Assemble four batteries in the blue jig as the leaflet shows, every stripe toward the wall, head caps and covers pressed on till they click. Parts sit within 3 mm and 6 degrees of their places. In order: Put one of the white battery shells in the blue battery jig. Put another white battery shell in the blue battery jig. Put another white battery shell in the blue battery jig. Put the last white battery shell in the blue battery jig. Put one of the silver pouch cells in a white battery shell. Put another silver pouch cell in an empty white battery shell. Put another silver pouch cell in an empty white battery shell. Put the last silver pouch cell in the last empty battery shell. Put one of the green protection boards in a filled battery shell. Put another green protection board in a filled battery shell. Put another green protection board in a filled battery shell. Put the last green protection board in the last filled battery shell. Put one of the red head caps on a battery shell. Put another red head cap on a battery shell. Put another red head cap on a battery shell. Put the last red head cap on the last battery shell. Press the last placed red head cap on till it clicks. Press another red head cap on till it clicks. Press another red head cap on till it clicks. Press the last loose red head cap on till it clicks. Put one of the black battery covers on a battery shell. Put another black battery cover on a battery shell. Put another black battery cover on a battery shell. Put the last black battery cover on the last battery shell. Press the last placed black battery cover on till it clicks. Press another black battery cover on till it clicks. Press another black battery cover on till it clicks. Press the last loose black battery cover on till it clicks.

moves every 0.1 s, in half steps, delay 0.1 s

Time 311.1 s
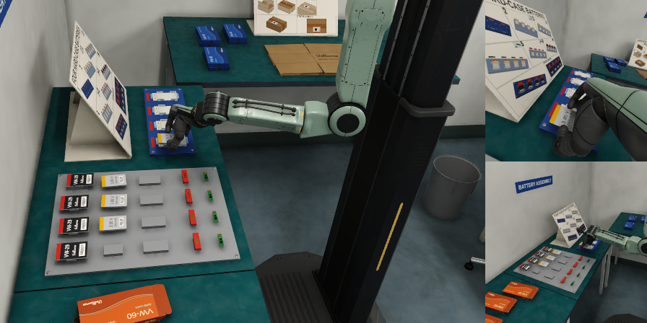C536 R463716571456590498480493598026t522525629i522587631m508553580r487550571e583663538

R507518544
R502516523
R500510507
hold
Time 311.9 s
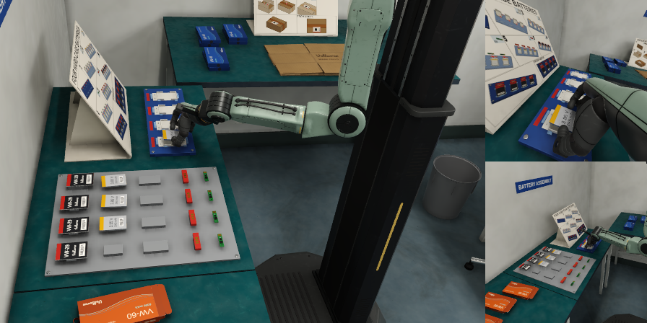C536 R465720579456590499480491598026t522525629i522587631m508553580r487550571e584662537

R500512500503502500500
R500512500
R502508499499500498500
R503504498496500498500
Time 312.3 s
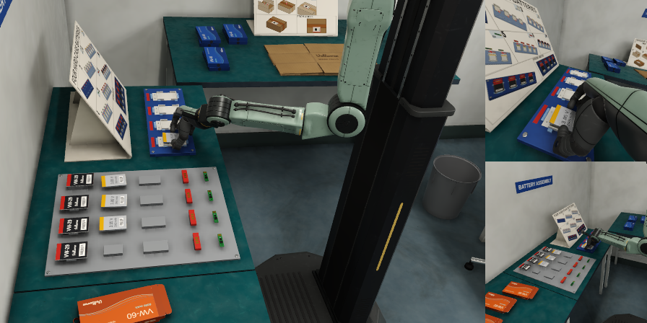C536 R465723579456590500481490598026t522525629i522587631m508553580r487550571e584662537

R506502501492500496500
R507502503488500494500
R502502503493500490500
R498504501501500487500
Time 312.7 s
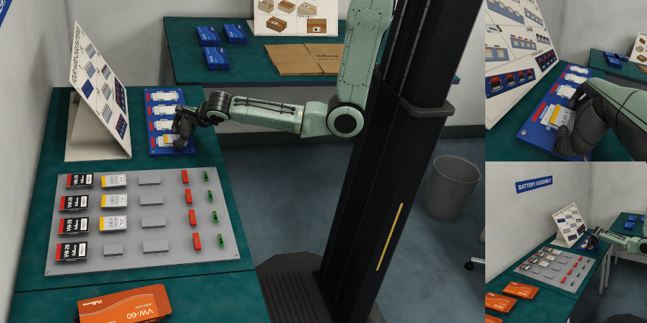C536 R466723579459591494481497598026t522525629i523587631m508553580r487550571e583662537

R499504498502500489500
R498502497501500492500
R497502500501500494500
Ri500497499
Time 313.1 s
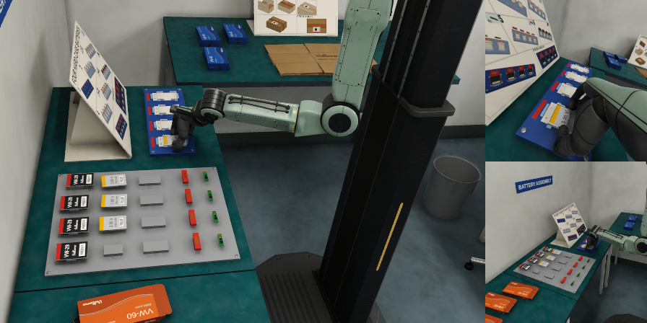C536 R466724579466594495480498598026t522525629i523587631m508553580r487550571e580663538

Rt500501500i500499500
Rt500499500i500501500
hold
Rt500498500i500502500
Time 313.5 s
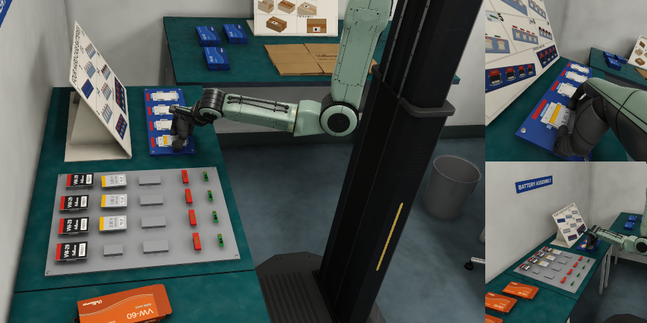C536 R466724579467594496480498598027t522524629i522588631m508553580r487550571e579663538

Rt500498500i500503500m500500503r500499503
Rm500499506r500499506
Rm500500507r500499506
Rm500500506r500499505
hold
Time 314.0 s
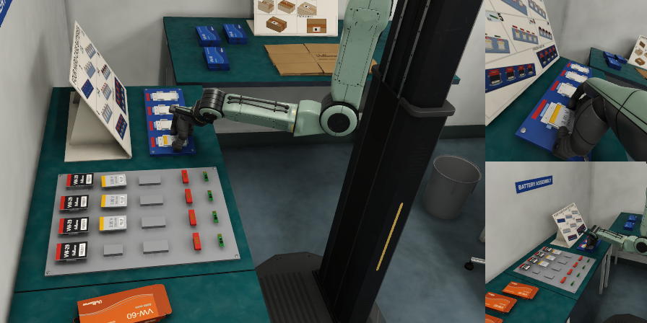C536 R466724579467594496480498598030t522523629i522590631m508552586r487549577e579663538

Rm500500502r500500502
Rm500500501
Rm500500501r500500501
R500498500
R500488500
R500480500500500497500
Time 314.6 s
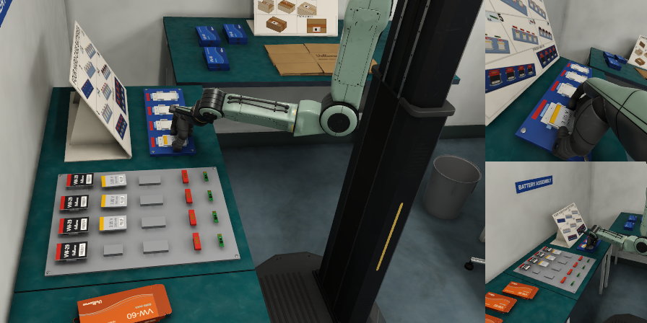C536 R466724579467594496480498598030t522523629i522590631m508552589r487548580e579663538

R499480498500498490500
R497484500499498486500
R496482501500498490500
R497478500
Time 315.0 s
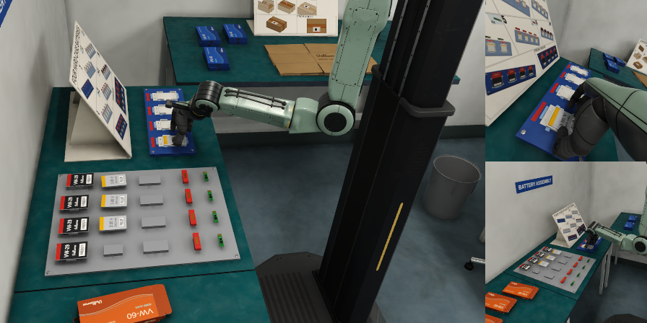C536 R466720579473596495479499598030t522523629i522590631m508552589r487548580e577663538

R500486500
R503496500499500498500
R500500500
hold
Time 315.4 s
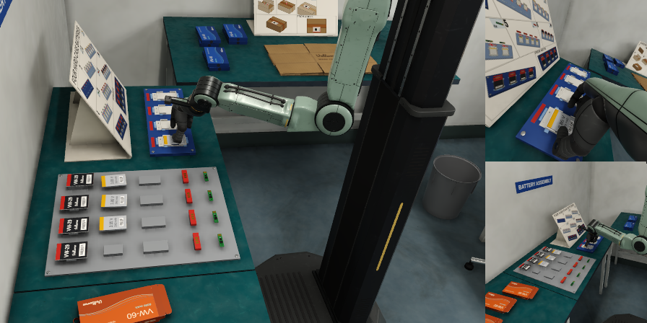C536 R466717579475597495479499598030t522523629i522590631m508552589r487548580e576663539

hold
hold
hold
Re500490500
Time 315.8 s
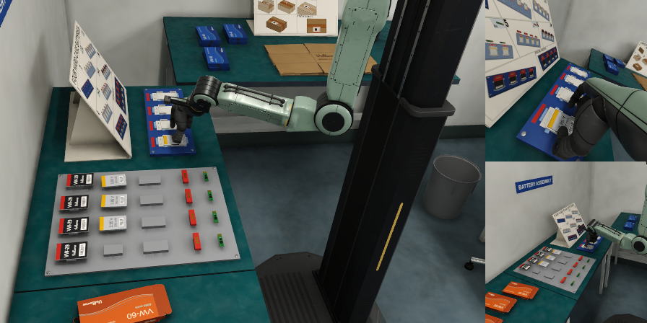C536 R466718579475597495479500598030t522523629i522590631m508552589r487548580e575663539

Re500480500
Re500476500
Re500480500
hold
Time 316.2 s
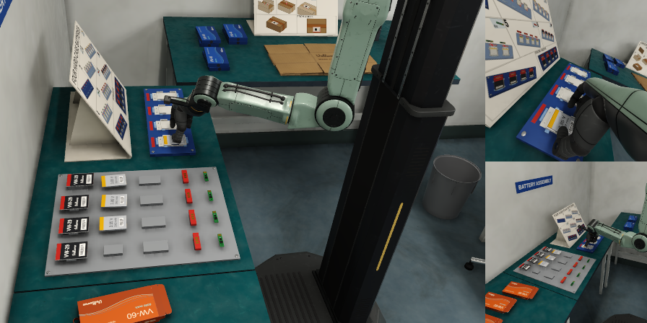C536 R466718579475597495479500598030t522523629i522590631m508552589r487548580e575659539

hold
hold
hold
R500492497t499498503i499502503
R499488491
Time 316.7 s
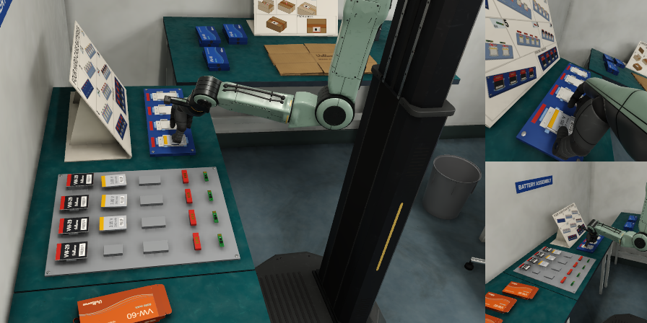C536 R466718579475597495479500598030t522523629i522590631m508552589r487548580e575658539

R497492472i499501502
R495498452
R493500426
R491500405
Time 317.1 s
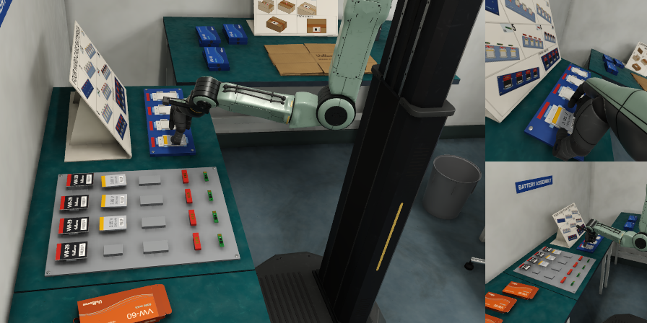C536 R465716571474597495479499598033t521521632i521592633m508552590r487548580e576658539

R488500395
R484500393
R481502392
R479502392
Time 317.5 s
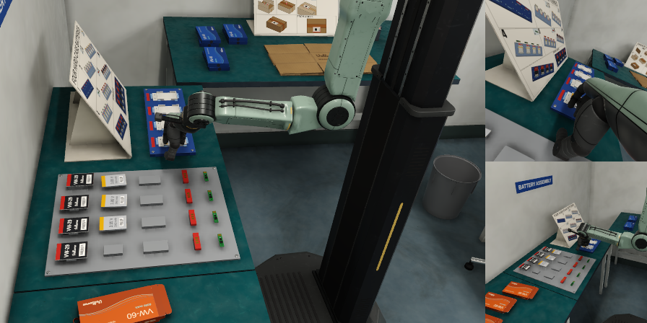C536 R463716551474596496479498598033t521521632i521592633m508552590r487548580e573658538

R473500394
R469500396
R465500397
R463500398
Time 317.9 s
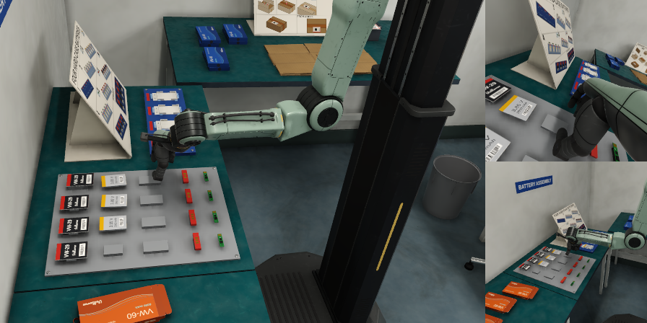C536 R457716528474596496479498598033t521521632i521592633m508552590r487548580e562657533

R460500398
R459500399
R457498400
R460500403
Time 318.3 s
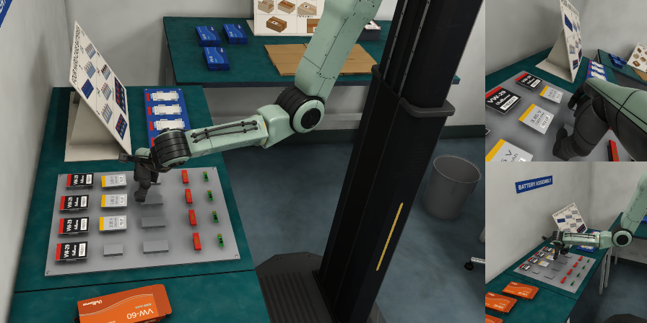C536 R449716506474597496479499598033t521521632i521592633m508552590r487548580e548653522

R464502410
R470506421
R476508443
R485508466
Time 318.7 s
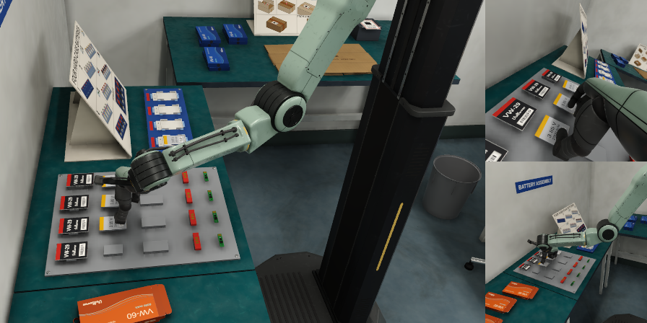C536 R440717484474597496479499598033t521521632i521592633m508552590r487548580e532642506

R495506486
hold
R501500502500500500500
hold
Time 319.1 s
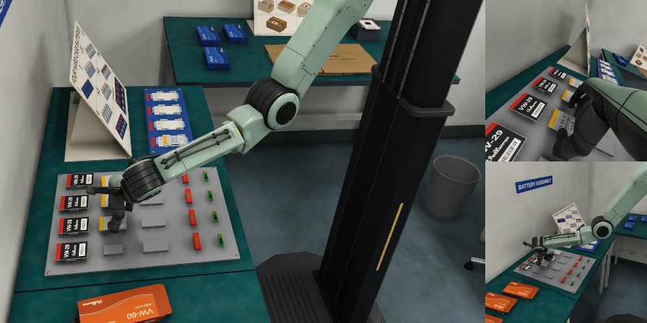C536 R439718481475597495479499598033t521521632i521592633m508552590r487548580e531641504

hold
R499514498
R502526499497498500500
R502528499
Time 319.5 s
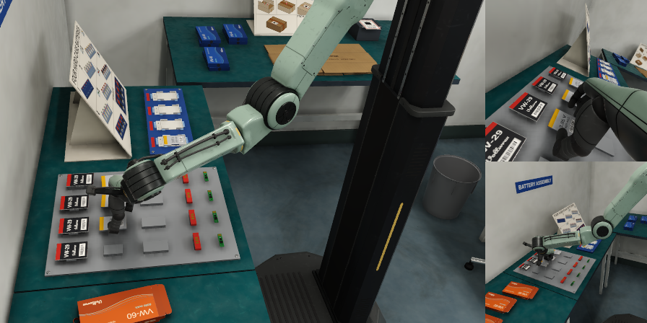C536 R439720481475597496479499598033t521521632i521592633m508552590r487548580e530640504

R500522500
R500512500
hold
hold
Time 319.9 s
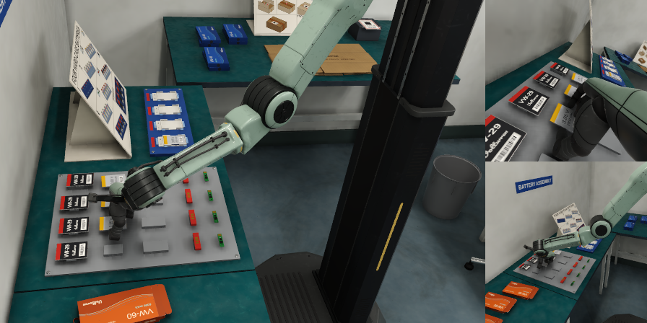C536 R439724481475597494478500598033t521521632i521592633m508552590r487548580e529639503

Rt501502496i501498497
Rt501505497i501495497
Ri501495498
Rt500504499i500496499
Rt500498501i500499500
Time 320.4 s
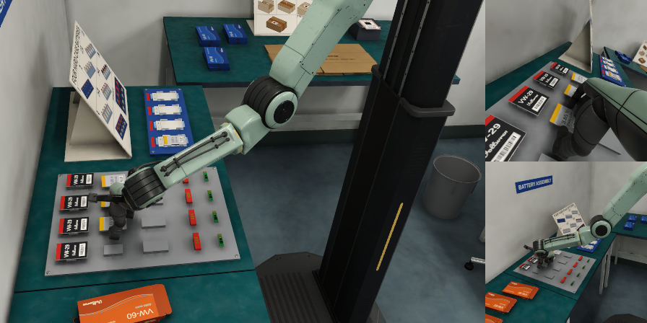C536 R439724481475597494478500598026t522525629i522587631m508552590r487548580e529639503

Rt499500501i500498499m500500499r500500499
Rt500500501i501497499m500500496r500500496
Rt501503498i501496499
Rt501503498m500500496r500500496
Rt500504498i500496500m500500496r500500497
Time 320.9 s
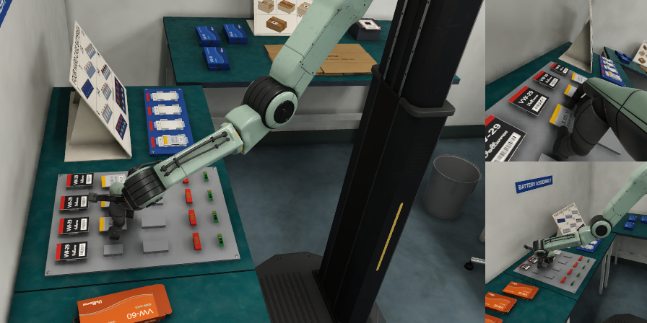C536 R439724481475597494478500598026t522524630i523586630m508553586r487548576e529639503

Rt500503499m500500496r500501497
R500500500m500500496r500501497
R500488500r500501498
R500476503
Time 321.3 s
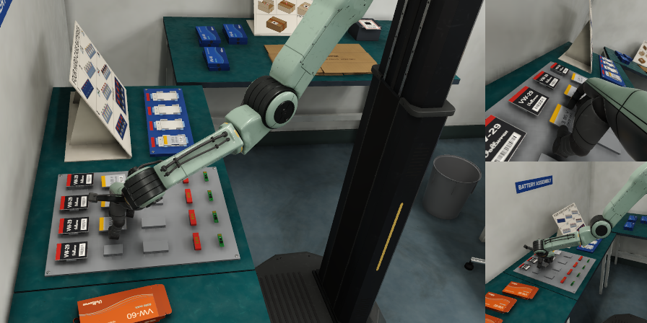C536 R439724481475597494478500598026t522525629i522586631m508553581r487549573e529639503

R505470514
R512472531501500502500
R523478555
R532484578501500502500
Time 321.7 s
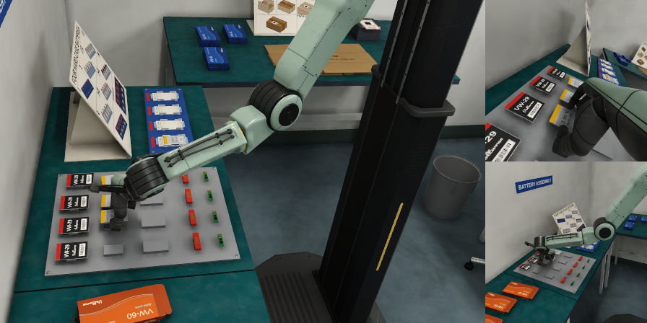C536 R441718484474596494478500598026t523525629i522586631m508553580r487550572e534643507

R538492593502500503500
R541496601501500504500
R544500604502500506500
R545500606
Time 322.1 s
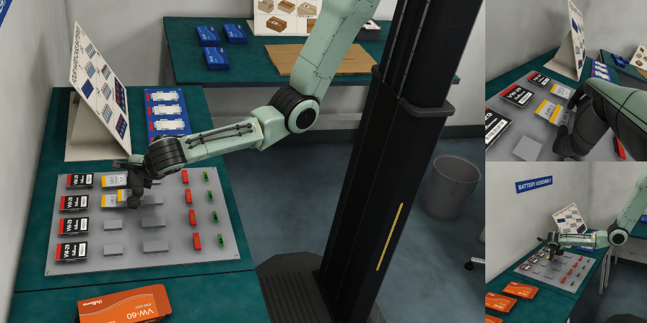C536 R448716503473596494478499598026t523525629i522586631m508553580r487550572e548653521

R540500607504502505500
R536500607504502505500
R530500607502500506500
R526500607503500508500
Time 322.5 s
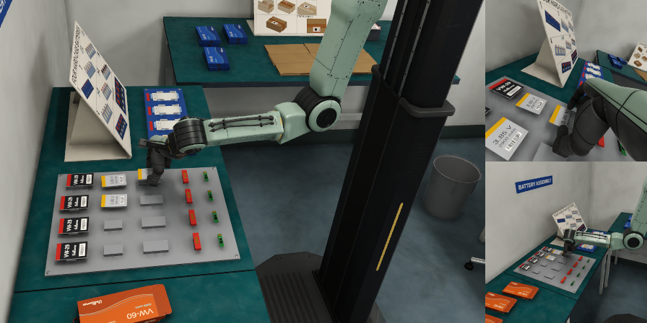C536 R457716527470595496478497598026t523525629i522586631m508553580r487550572e564657533

R521500611505502506500
R514500611504502505500
R507500611504500505500
R501500610505500506500
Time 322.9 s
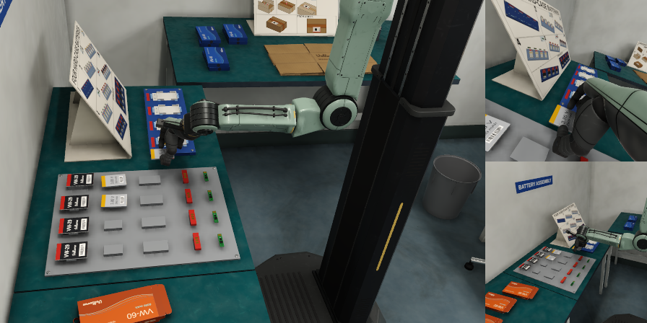C536 R461716551466594496478496597026t523525629i522586631m508553580r487550572e576658538

R499500612505502506500
R498498613504502505500
R498500613504502505500
R497502611504502505500
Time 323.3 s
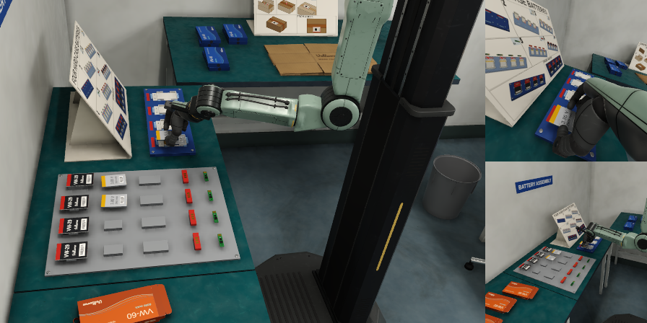C536 R461715575463593497478494597026t523525629i522586631m508553580r487550572e578658538

R497506601504500505500
R497512588
R497518564
R497520537501502502500
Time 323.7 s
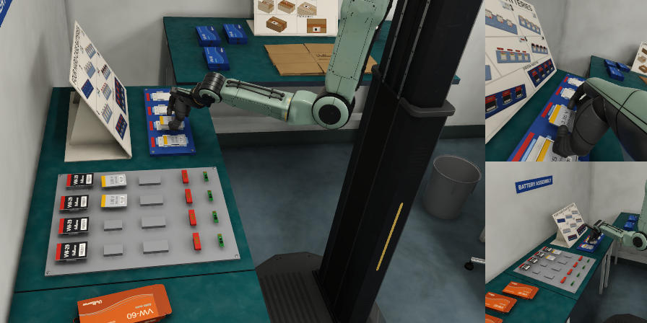C536 R460717597460592498478492597026t523525629i522586631m508553580r487550572e574658540

R499514516
hold
hold
R500500500t499502499r500501499
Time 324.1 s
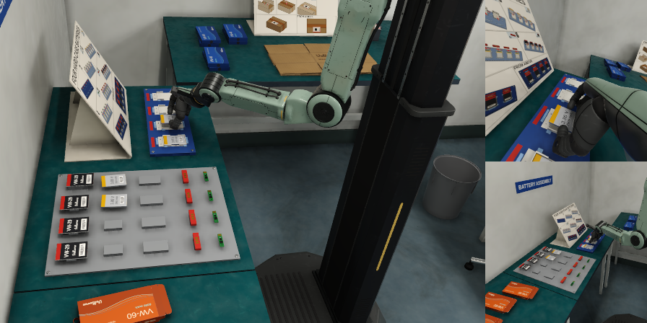C536 R460720602460591498478492597026t523525629i522586631m508553580r487550572e572658541

hold
R500506500502500503500
R500512500502500506500
R503514500502500506500
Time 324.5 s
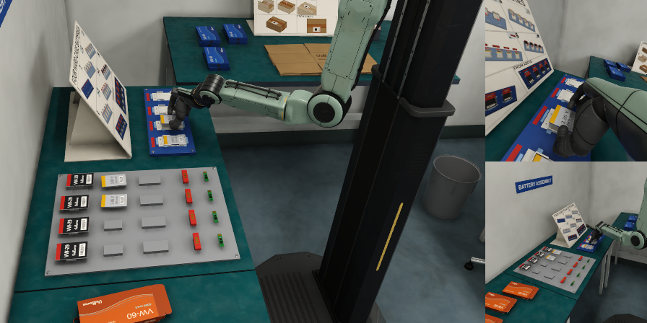C536 R460721602458591500479491597026t522525629i522586631m508553580r487551571e572658540

R501512502502500506500
R502508499
R503504498497500500500
R504502499492500496500
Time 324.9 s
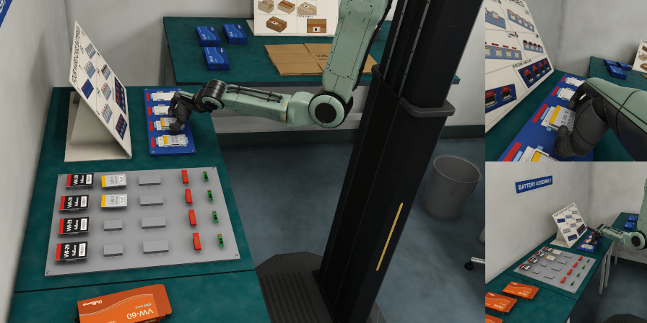C536 R460723602455590500479489597026t522525629i522586631m508553580r487551571e573658540

R505504504491500494500
R502504503494500492500
R498504501499500488500i501496498
R499502498501498487500t499501499m500500501r500499501
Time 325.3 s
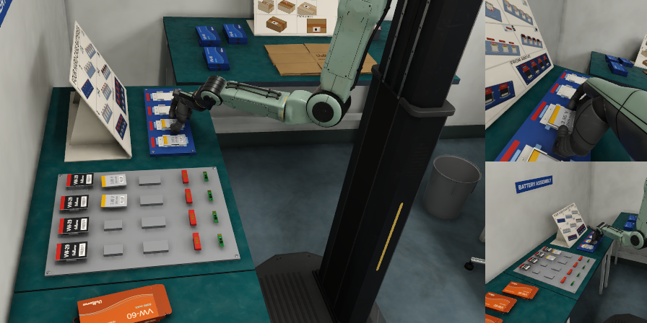C536 R461724603461592496478495598026t522525629i522586631m508553580r487551571e570658541

R499502498502500489500r500499502
hold
Ri500497499m500500501
Rt500501500i500499500m501500500r500500499
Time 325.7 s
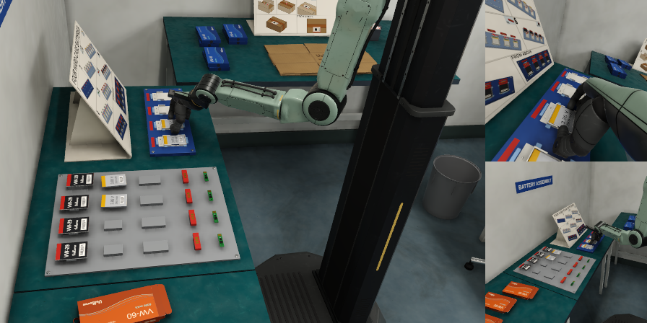C536 R461724602466594497478496598026t522525629i522586631m508553581r487550573e569658542

Rt500499500i500501500m500500499
Rm500500499
Rt500498500i500501500
Rt500497501i500503500m500500503r500500502
Rt500499500m500500506r500499505
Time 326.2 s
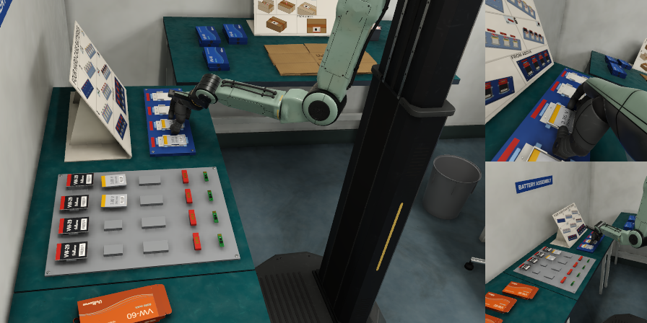C536 R461724603466594497478496598028t522523629i522587631m508553581r487550571e569658542

Rm500500507r500499506
Rt500500499
Rr500500503
Rm500500502
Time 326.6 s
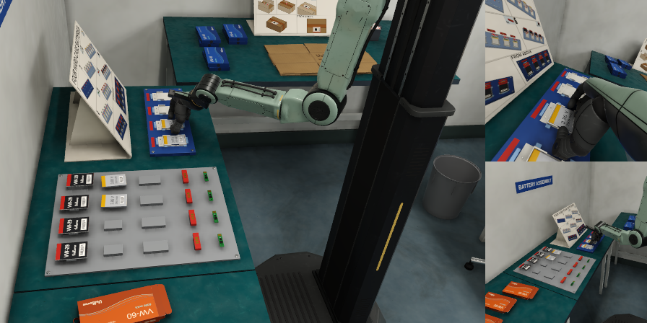C536 R461724603466594497478496598030t522522629i522590631m508552588r487549578e569658542

hold
Rr500500501
hold
R500488500
R499474498t499499503i499502502
R499470486i499502503
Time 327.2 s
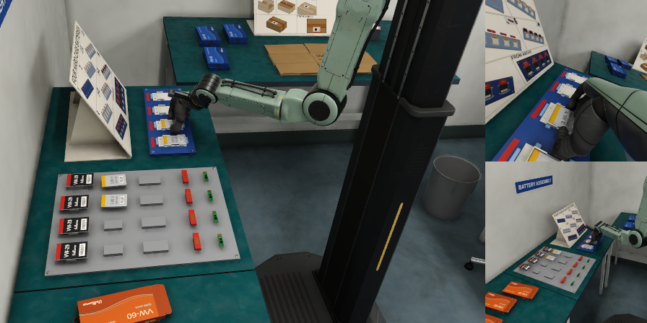C536 R461722603466594497478496598030t522522629i522590631m508552589r487549579e569658542

R499470468t499499503
R499476441499500498500
R500484418
R500492401500500497500
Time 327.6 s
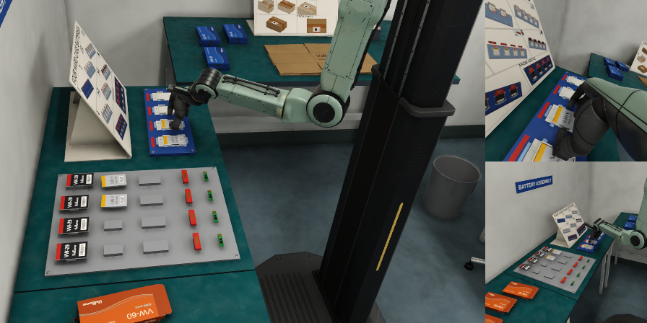C536 R461717595466594496478496598032t521521632i521592634m508552589r487549579e572658540

R500498391499500496500
R501502388498502497500
R499502390498502497500
R497502391498500497500
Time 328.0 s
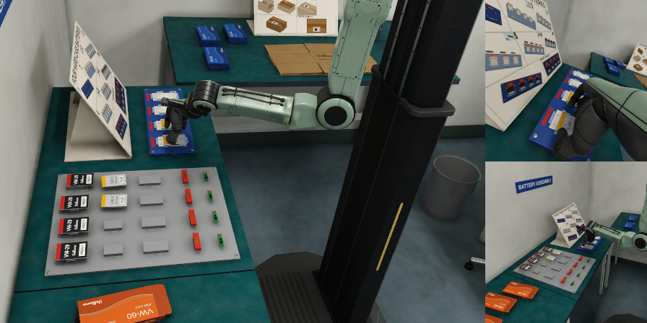C536 R461716573468595497480496598032t521521632i521592634m508552589r487549579e575658539

R495502395498500497500
R490502398496500495500
R483500401496500495500
R475500404496502495500
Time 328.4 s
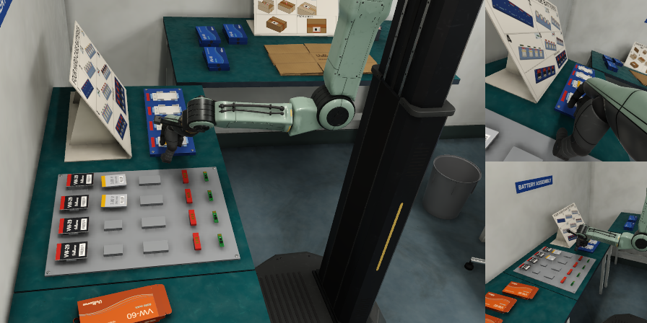C536 R461716550470595498481496598032t521521632i521592634m508552589r487549579e572658538

R468502407
R460502411498500497500
R452500414498500497500
R442500413498500497500
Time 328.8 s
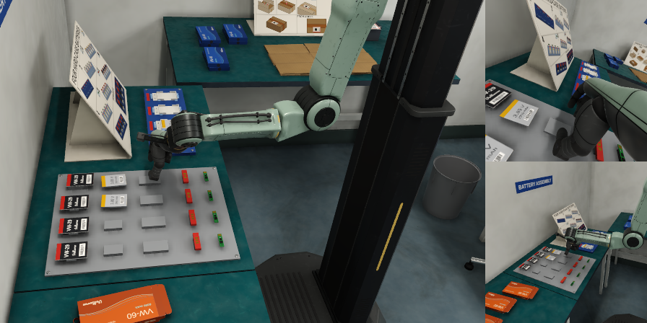C536 R454716529472596497482497598032t521521632i521592634m508552589r487549579e560657532

R438500414498502497500
R439502419498502497500
R444504427498500497500
R461508447
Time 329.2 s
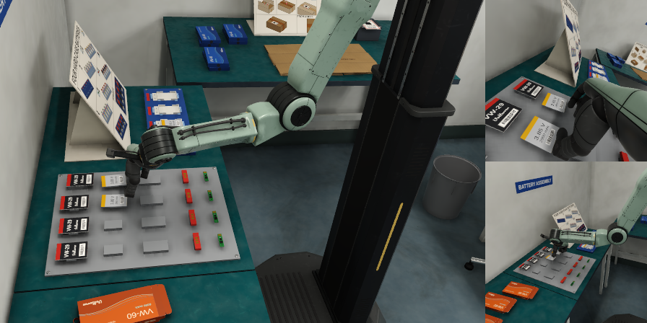C536 R442717510473596497484498599032t521521632i521592634m508552589r487549579e542650521

R477508468
R489506485
hold
hold
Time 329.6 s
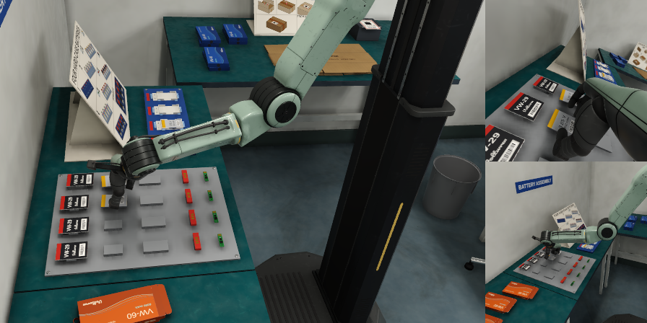C536 R435718502474597497483499599032t521521632i521592634m508552589r487549579e533645515

hold
R500514500
R500526500
R500528500
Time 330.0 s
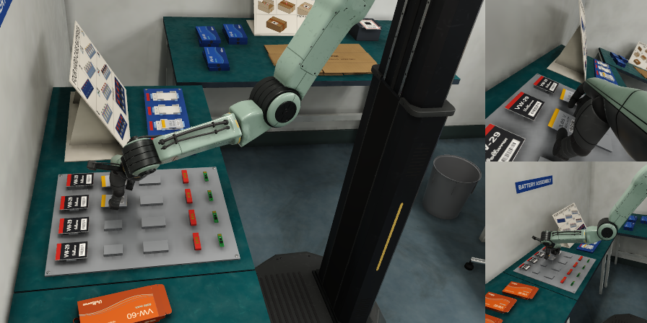C536 R436720502474597496483499599032t521521632i521592634m508552589r487549579e533645515

R500522500497500500500
R500512500
hold
hold
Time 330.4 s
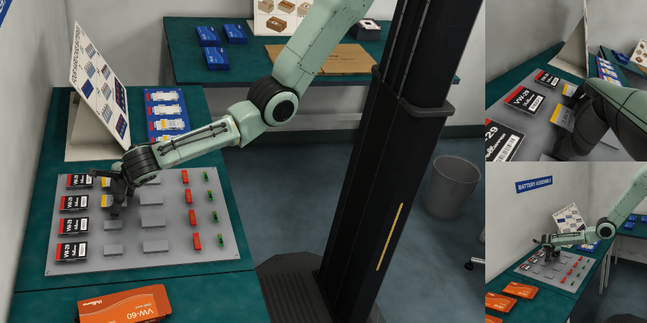C536 R436725502475597495483500599032t521521632i521592634m508552589r487549579e532644514

Rt501502496i500498497
Rt501505497i501495497
hold
Ri500496499
Rt499498501i500498499
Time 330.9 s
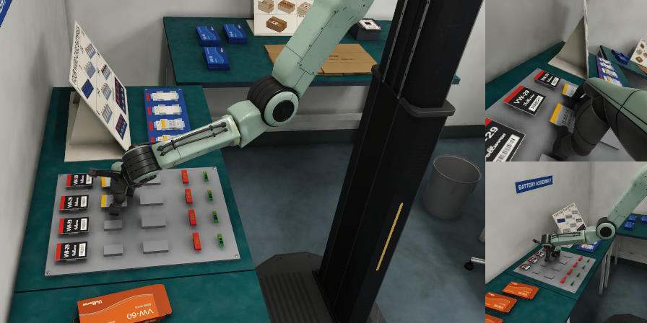C536 R436725502475597495483501599027t522524629i522588631m508552589r487549579e532644514

Rt500500501i501497499m500500497r500500498
Rm500500496r500500496
Rt500503499
Rt501504497i500496499m500500496r500500496
